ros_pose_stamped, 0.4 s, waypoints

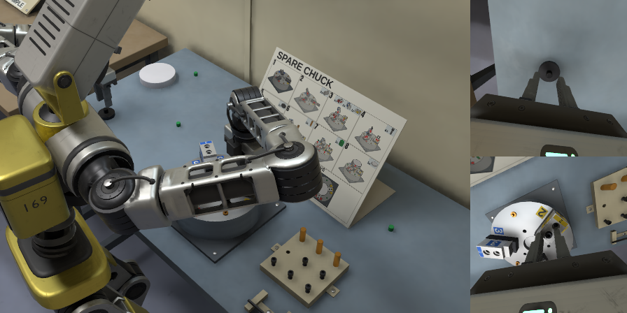R 387 -119 142, 0 0 -100, 1 -100 0, 22. L 272 455 58, 0 0 -100, 16 -99 0, 34. Base. Camera -145 -853 1032, 41 61 -68, 82 -57 -1
right_pose: {position: {x: 0.3871, y: -0.1187, z: 0.1424}, orientation: {x: -1.000, y: -0.005, z: 0.001, w: 0.002}}
right_gripper: {position: 0.0224}
left_pose: {position: {x: 0.2720, y: 0.4550, z: 0.0576}, orientation: {x: -0.997, y: -0.082, z: 0.001, w: 0.002}}
left_gripper: {position: 0.0339}
base: {forward: 0.0000, left: 0.0000, turn_left: 0.000}

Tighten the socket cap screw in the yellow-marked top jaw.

right_pose: {position: {x: 0.3872, y: -0.1184, z: 0.1428}, orientation: {x: -0.900, y: -0.435, z: 0.001, w: 0.002}}
right_gripper: {position: 0.0004}
base: {forward: 0.0001, left: 0.0001, turn_left: 0.000}
